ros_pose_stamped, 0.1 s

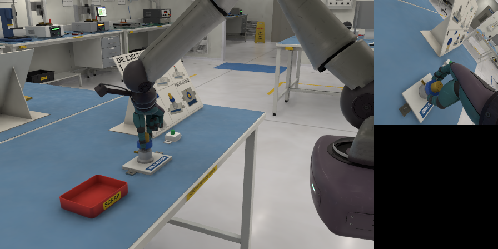R 586 -186 68, -1 0 -100, 21 -98 0, 37, tips 15 19 124, 24 71 125, 6 71 125, -10 42 56, -22 42 51. Base. Camera 232 711 444, 24 -92 -32, -97 -25 -1
pose: {position: {x: 0.5863, y: -0.1860, z: 0.0680}, orientation: {x: 0.994, y: 0.108, z: -0.003, w: 0.000}}
gripper: {position: 0.0369}
thumb: {thumb_x: 0.0147, thumb_y: 0.0190, thumb_z: 0.1244}
index: {index_x: 0.0240, index_y: 0.0707, index_z: 0.1254}
middle: {middle_x: 0.0064, middle_y: 0.0710, middle_z: 0.1251}
ring: {ring_x: -0.0097, ring_y: 0.0418, ring_z: 0.0563}
little: {little_x: -0.0219, little_y: 0.0418, little_z: 0.0514}
base: {forward: 0.0000, left: 0.0000, turn_left: 0.000}

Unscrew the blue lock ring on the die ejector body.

pose: {position: {x: 0.5865, y: -0.1849, z: 0.0684}, orientation: {x: 0.912, y: 0.410, z: -0.003, w: 0.001}}
gripper: {position: 0.0223}
thumb: {thumb_x: 0.0178, thumb_y: 0.0406, thumb_z: 0.1193}
index: {index_x: 0.0230, index_y: 0.0622, index_z: 0.1229}
middle: {middle_x: 0.0054, middle_y: 0.0630, middle_z: 0.1221}
ring: {ring_x: -0.0107, ring_y: 0.0428, ring_z: 0.0553}
little: {little_x: -0.0216, little_y: 0.0419, little_z: 0.0511}
base: {forward: 0.0001, left: 0.0000, turn_left: 0.000}
